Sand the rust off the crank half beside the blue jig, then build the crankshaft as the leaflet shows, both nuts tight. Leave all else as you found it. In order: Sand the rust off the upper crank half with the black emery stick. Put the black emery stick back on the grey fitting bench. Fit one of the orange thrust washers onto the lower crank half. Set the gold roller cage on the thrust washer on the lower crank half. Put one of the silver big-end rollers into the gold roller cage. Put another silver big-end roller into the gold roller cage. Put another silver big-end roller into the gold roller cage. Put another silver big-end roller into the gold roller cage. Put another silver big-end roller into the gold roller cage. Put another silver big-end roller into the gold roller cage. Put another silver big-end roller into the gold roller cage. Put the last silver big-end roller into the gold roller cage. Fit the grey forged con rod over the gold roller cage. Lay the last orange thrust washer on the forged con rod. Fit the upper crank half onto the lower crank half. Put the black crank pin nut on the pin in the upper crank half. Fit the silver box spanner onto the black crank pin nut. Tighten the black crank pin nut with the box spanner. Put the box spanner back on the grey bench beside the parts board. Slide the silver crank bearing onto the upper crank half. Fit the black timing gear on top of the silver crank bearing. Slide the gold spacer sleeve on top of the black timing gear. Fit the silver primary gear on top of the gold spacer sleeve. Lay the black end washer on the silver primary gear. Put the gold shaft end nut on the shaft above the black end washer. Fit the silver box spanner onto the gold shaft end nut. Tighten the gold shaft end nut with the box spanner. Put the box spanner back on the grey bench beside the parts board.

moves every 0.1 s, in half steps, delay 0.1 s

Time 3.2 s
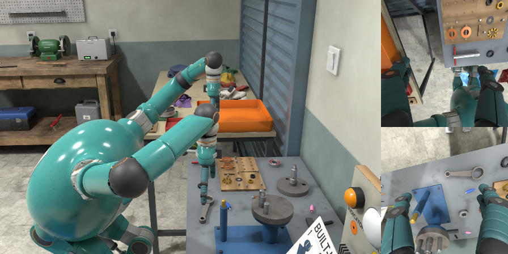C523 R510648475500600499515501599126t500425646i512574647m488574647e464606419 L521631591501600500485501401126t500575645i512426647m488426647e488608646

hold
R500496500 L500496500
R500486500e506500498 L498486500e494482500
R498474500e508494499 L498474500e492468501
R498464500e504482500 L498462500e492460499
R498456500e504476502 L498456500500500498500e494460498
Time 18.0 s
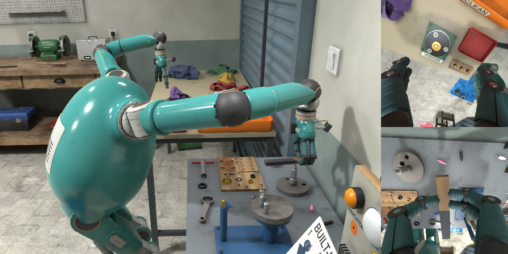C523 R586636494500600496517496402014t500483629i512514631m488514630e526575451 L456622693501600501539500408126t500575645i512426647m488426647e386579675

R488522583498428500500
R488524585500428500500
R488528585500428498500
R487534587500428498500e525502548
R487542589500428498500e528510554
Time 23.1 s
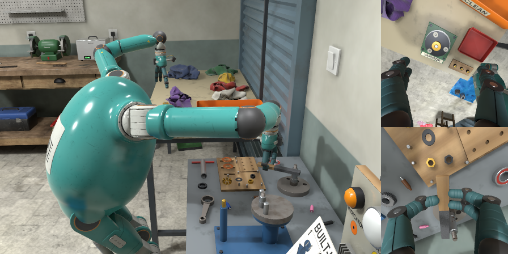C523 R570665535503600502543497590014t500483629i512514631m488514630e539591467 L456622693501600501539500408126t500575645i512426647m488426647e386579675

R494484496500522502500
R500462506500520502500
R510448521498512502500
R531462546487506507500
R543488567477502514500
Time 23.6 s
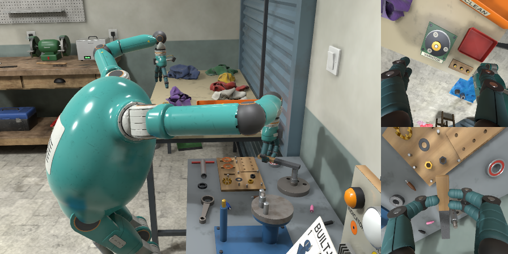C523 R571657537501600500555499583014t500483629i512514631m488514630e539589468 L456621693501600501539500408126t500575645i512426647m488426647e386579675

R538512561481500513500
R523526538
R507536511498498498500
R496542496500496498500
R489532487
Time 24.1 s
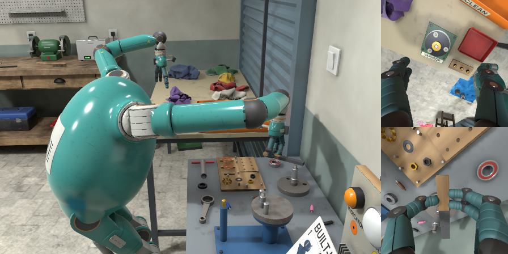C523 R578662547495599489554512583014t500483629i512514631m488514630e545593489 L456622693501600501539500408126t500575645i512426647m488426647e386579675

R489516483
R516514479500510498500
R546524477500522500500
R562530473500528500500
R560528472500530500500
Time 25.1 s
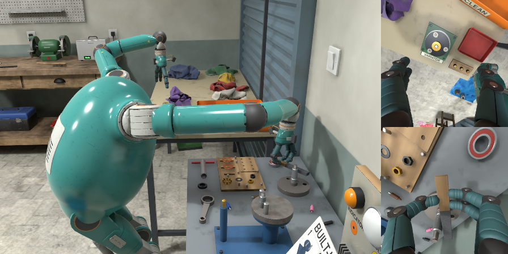C523 R585667548492599492579511560014t500483629i512514631m488514631e545597493 L456621693501600501539500408126t500575645i512426647m488426647e386579675

R534516478500528500500
R548526451500530500500
R544526449500530500500
R523508484500530500500
R504486528500530500500
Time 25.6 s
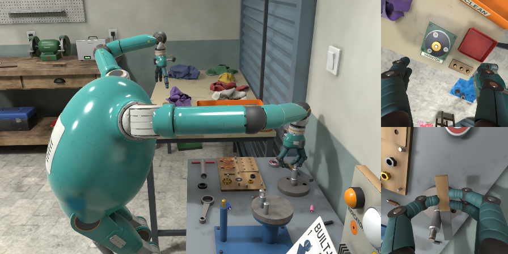C523 R594671542490599495592511538014t500483629i512514631m488515631e545600495 L456622693500600501539500408126t500575645i512426647m488426647e386579675

R496474556500528500500
R500472556498528500500
R511492515500530500500
R522514468500530500500
R527526436500530500500
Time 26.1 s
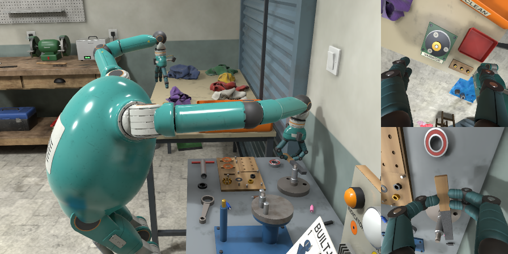C523 R595667550489599497598512513014t500483630i512514630m488515631e545600504 L456622693501600501539500408126t500575645i512426647m488426647e386579675

R521524435500526500500
R518494469500514500500
R515462511500498500500
R510462523
hold
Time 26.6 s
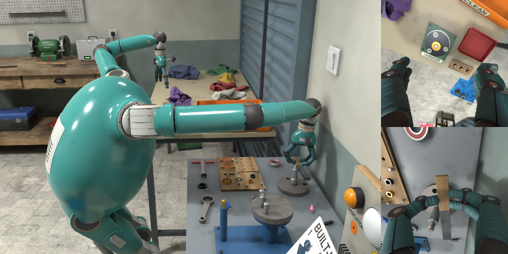C523 R601665543488599499599512502014t500483630i512514630m488514631e545601502 L456622693501600501539500408126t500575645i512426647m488426647e386579675

hold
hold
hold
hold
R500480500
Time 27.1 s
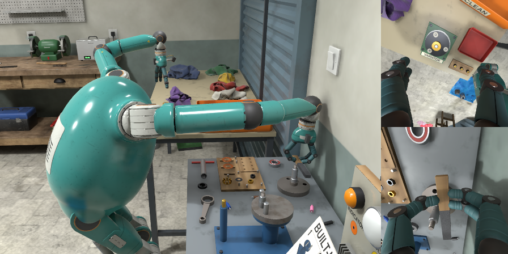C523 R601665543488599498599512502014t500483630i512514630m488514631e545600504 L456622693501600501539500408126t500575645i512426647m488426647e386579675

R498458496
R493446491500510500500
R487450487500524500500
R481462481500544498500
R476478474498562498500
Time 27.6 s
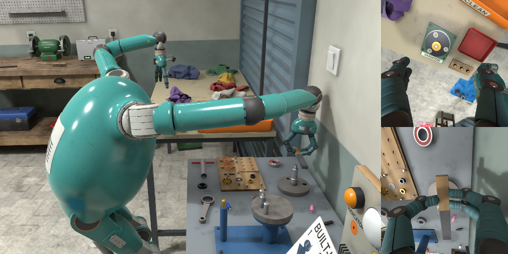C523 R599654541489599500599511489014t500483630i512514630m488514631e545594499 L456622693501600501539500408126t500575645i512426647m488426647e386579675

R476486470498572498500
R478490470500574498500e493478437
R482492471498574500500e486476445
R484494469498574500500
R488496469498574500500
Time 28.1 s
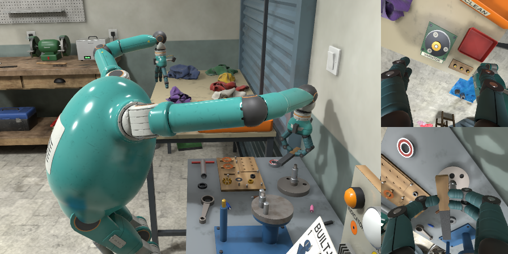C523 R593650534493600504571508430014t500483630i512514630m488514631e543588482 L456622693501600501539500408126t500575645i512426647m488426647e386579675

R490498467496574500500
R490496467496574500500
R490496467496574500500
R494498467496574500500
R498500468498574500500
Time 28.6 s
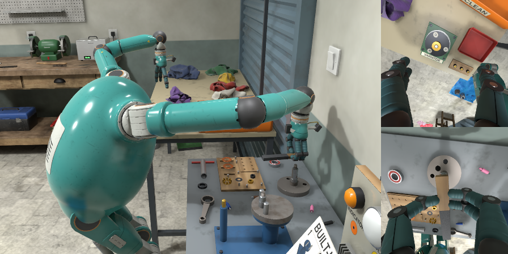C523 R590650525497600504510505401014t500483630i512514630m488514631e539585470 L456622693501600501539500408126t500575645i512426647m488426647e386579675

R504502468498574502500
R509502467496572502500e495492488
R509502467496572502500e493490489
R508502469498574502500e493492489 Le504506502
R510508469498574502500
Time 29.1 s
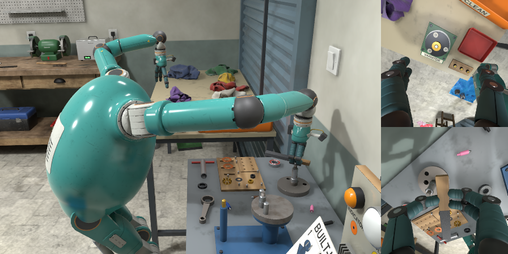C523 R592650516499600503444502417014t500483630i512514630m488514631e537583465 L456621693501600501539500408126t500575645i512426647m488426647e385578675

R514506469496574502500
R520504469498574502500
R524512470498572504500
R528514472498572504500
R528518476500570504500
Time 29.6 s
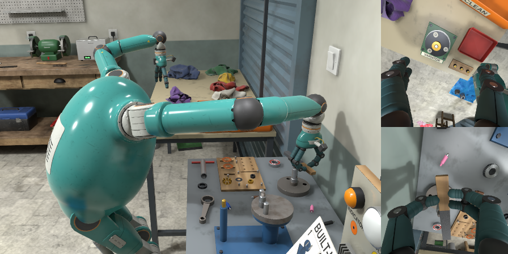C523 R597653507498600501404498472014t500483630i512514630m488514631e537584464 L456622693501600501539500408126t500575645i512426647m488426647e386580675

R521532482500548502500
R515544487498524500500
R509544493498510500500
R504534496
R502518498
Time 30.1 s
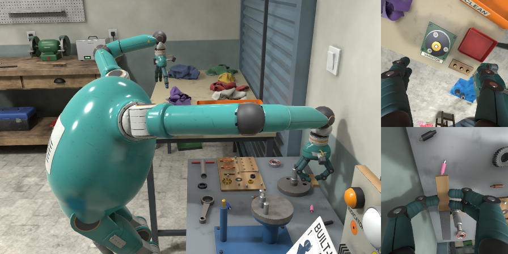C523 R601662503497600501400497503014t500483630i512514630m488514631e539589467 L456622693501600501539500408126t500575645i512426647m488426647e386580675

hold
R500500500
hold
R498500500
R484506497502508500500
R470510496502516500500e486484473
R462508495500516500500e486486471
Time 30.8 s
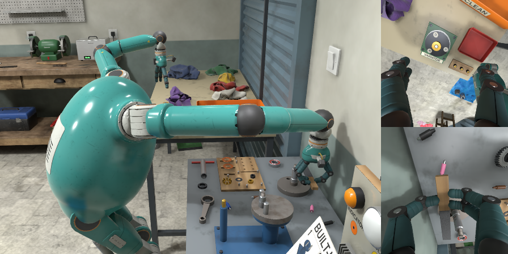C523 R600664503497600501400497505014t500483630i512514630m488514631e538590466 L456622693501600501539500408126t500575645i512426647m488426647e386580675

R464506505500516500500e488492475
R476514528500520500500e498498498
R488522551500524500500e510504523
R495528562500526502500e519512540
R498526554500528502500
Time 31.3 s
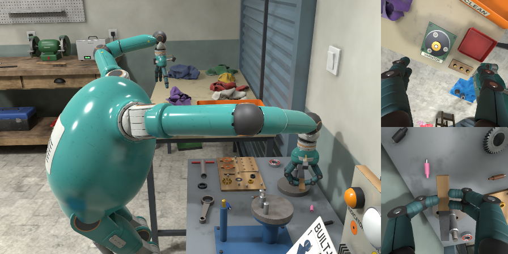C523 R593668508498600502403498524014t500482630i512514631m488513630e537588464 L456621693501600501539500408126t500575645i512426647m488426647e386580675

R483504517502528500500
R464482473502528500500
R449472452500528500500
R449474460500526502500
R476494500500526502500
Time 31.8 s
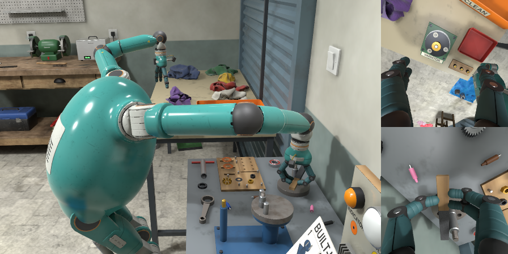C523 R587667509499600503414498550014t500482630i512514630m488513630e535586460 L456622693501600501539500408126t500575645i512426647m488426647e386580675

R505516538500526502500
R522528556500528500500
R522526550500528500500
R493504519500528500500
R457482491500528500500
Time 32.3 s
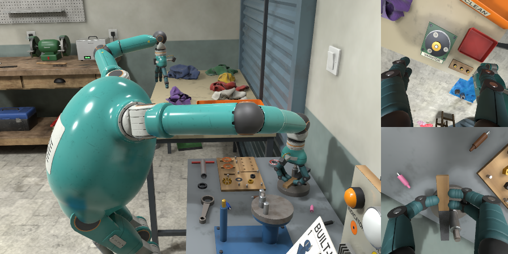C523 R587671515499600503430497571014t500482630i512514631m488513630e537587464 L456622693500600501539500408126t500575645i512426647m488426647e386580675

R435472479502526500500e466468447
R439474485502526500500
R477494510500528500500
R520516534500528500500
R543528539500526500500
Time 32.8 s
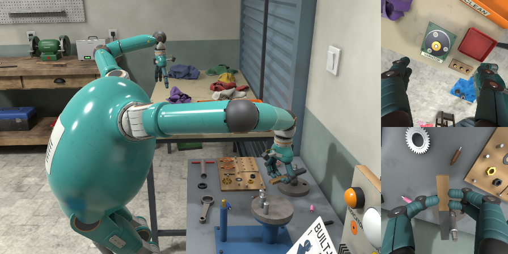C523 R576666514500600503452497588014t500482630i512514630m488513630e532583457 L456621693501600501539500408126t500575645i512426647m488426647e386580675

R540524535500526500500
R499502520500528500500
R455482509500528500500
R433470507500526500500
R437472513500526500500
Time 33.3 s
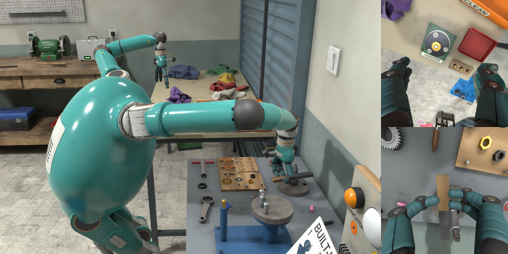C523 R578669520500600503478497597014t500482630i512514630m488513630e536584463 L456622693501600501539500408126t500575645i512426647m488426647e386580675

R481494519502528500500
R530516522502528500500e516504531
R555526518500526500500
R553520510500524500500
R519490489
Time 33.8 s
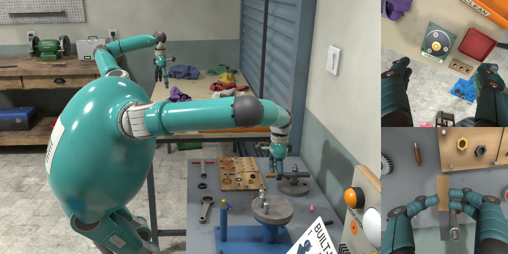C523 R577669524501600503505497600014t500482630i512514631m488513630e537583466 L456622693501600501539500408126t500575645i512426647m488426647e386580675

R486460475500498500500
R482464477
R491486491
R498500500500498500500
hold
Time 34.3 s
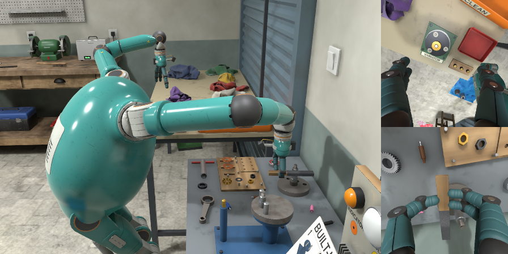C523 R578665521501600503508497600014t500482630i512514630m488514631e535581463 L456622693501600501539500408126t500575645i512426647m488426647e386580675

R500494500
R495468508
R494444522496498500500
R498456554484496501500
R502484582474498502500
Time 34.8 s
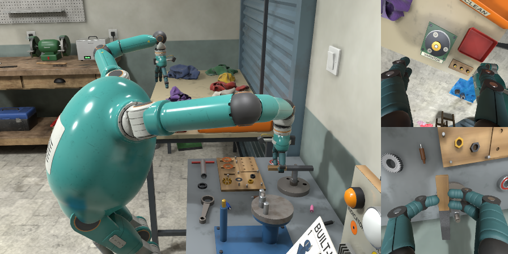C523 R577658523501600502507498600014t500482630i512514630m488514631e535579463 L456622693501600501539500408126t500575645i512426647m488426647e386580675

R507512573478500502500e530502603
R509530543e517510561
R513544515500502500500e510520529
R520552501502504498500
R520556496500506498500
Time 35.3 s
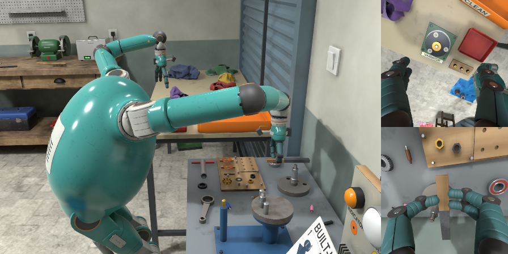C523 R579661537500599489507511599014t500482630i512514630m488514631e542580483 L456621693501600501539500408126t500575645i512426647m488426647e386579675

R520546496500508498500
R511528489
R497508482500500500500
R471488482500488500500
R445478484500476500500
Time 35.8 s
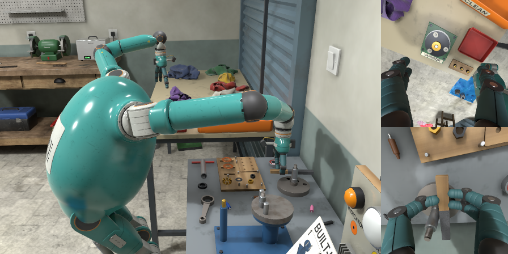C523 R583671535500599489511511599014t500482630i512514630m488514631e543586484 L456622693501600501539500408126t500575645i512426647m488426647e386580675

R434472477500472500500
R440474473500472500500
R486494477500472500500
R535518487500472500500
R558528496500472502500
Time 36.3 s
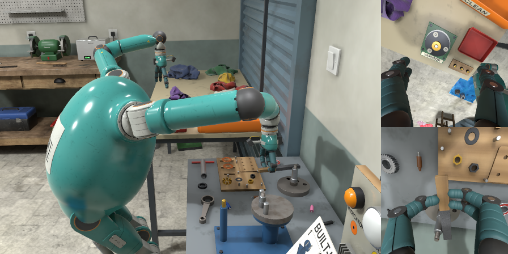C523 R571666530504599490486511598014t500483630i512514630m488514631e539581473 L456622693501600501539500408126t500575645i512426647m488426647e386580675

R552526498500472500500
R511504485500472498500
R468482468500472498500e481478456 Le500500500
R451472452500472500500t500517488i500486492
R458474451500472500500
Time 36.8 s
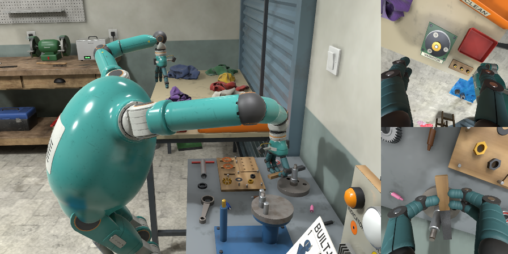C523 R577669526506599491460511591014t500483630i512514630m488514631e539582471 L456622693501600501539500408126t500575645i512426647m488426647e386580675

R496494474500474500500
R536516503498474500500
R555528522498472500500
R549526522500472500500
R515506489500472500500
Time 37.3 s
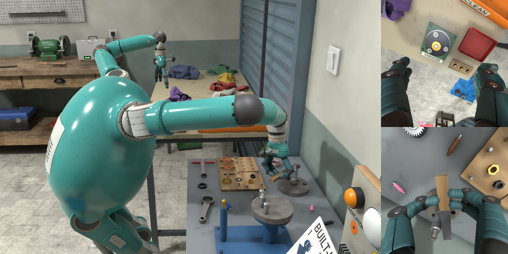C523 R578669522508599492437511577014t500483629i512514630m488514631e538583467 L456622693501600501539500408126t500575645i512426647m488426647e386580675

R485482455500472498500
R475470436500472498500
R483474437500472500500
R508494475500472500500
R531516516500474500500e514504525
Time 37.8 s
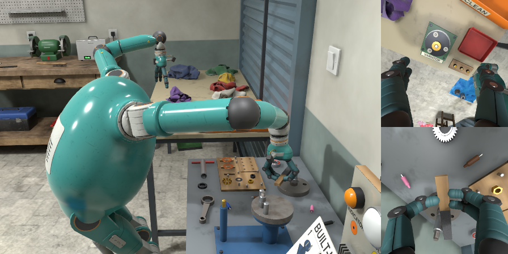C523 R577666512510599495418511556014t500483629i512514630m488514631e533582457 L456622693501600501539500408126t500575645i512426647m488426647e386580675

R539526541500474500500
R535524539500474500500
R520504497500472500500
R506482452500472498500
R505472428500474498500
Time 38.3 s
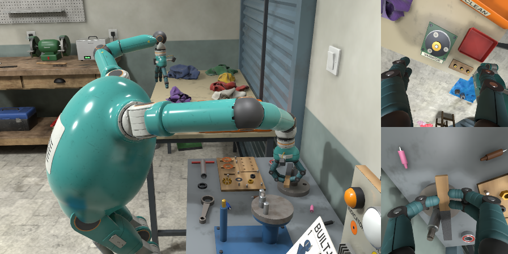C523 R585671517510599498406511532014t500483629i512514630m488515631e536584464 L456622693501600501539500408126t500575645i512426647m488426647e386580675

R505470430500474500500
R491472457500480500500
R477478486500490500500
R480486501500496500500
hold
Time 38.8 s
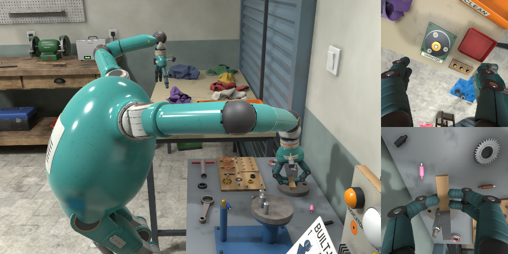C523 R583664505511599500401511512014t500483629i512514630m488514631e529582452 L456622693501600501539500408126t500575645i512426647m488426647e386580675

R498500500
hold
hold
hold
R511478489
R526458474500498502500
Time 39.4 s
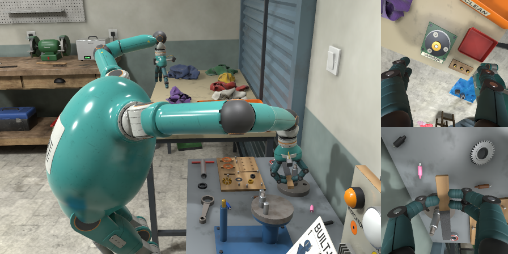C523 R582663505511599500401511512014t500483629i512514630m488514631e529581451 L456622693501600501539500408126t500575645i512426647m488426647e386580675

R548456451
R563468433502496502500
R564486417502496502500e500500500
R553504408500496504500
R535520402500496502500
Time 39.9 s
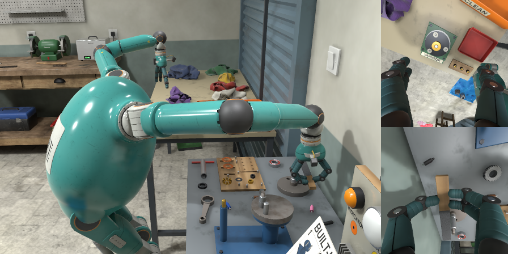C523 R596655488509600501401509509014t500483629i512514630m488514631e528581450 L456622693501600501539500408126t500575645i512426647m488426647e386580675

R518532397500496502500
R499542400498496502500
R485550405498496502500
R472558412500496504500
R470562422500496502500
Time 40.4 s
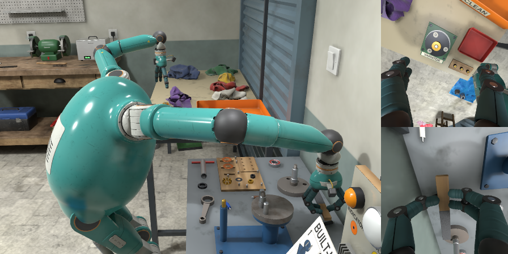C523 R597666461506600501400505505014t500483629i512514630m488514631e525585445 L456622693501600501539500408126t500575645i512426647m488426647e386580675

R476558444
R485546465500498500500
R493526483
hold
hold
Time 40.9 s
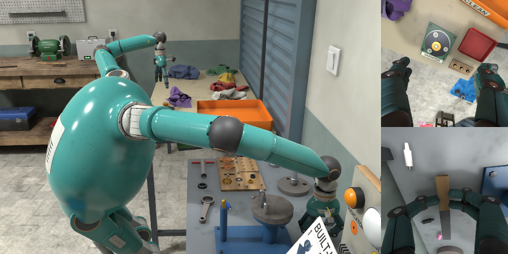C523 R592677450505600502400505503014t500483629i512514630m488514631e522589441 L456622693501600501539500408126t500575645i512426647m488426647e386580675

hold
hold
R500524500
R500544500
R500538500
R500520500
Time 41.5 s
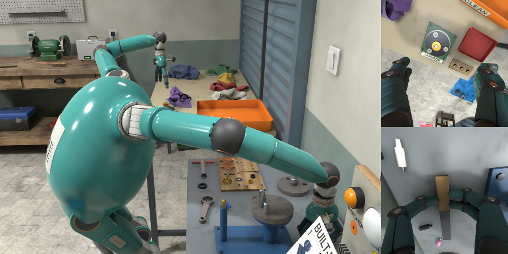C523 R592683450504600502400504503014t500483629i512514630m488514631e523591442 L456622693501600501539500408126t500575645i512426647m488426647e386580675

R500508500
hold
hold
R500502500500500502500t500513492i500489495m500488493
Rt500505498i500496499m500496498
R500502500500500500500t500499500i500501500m500501500
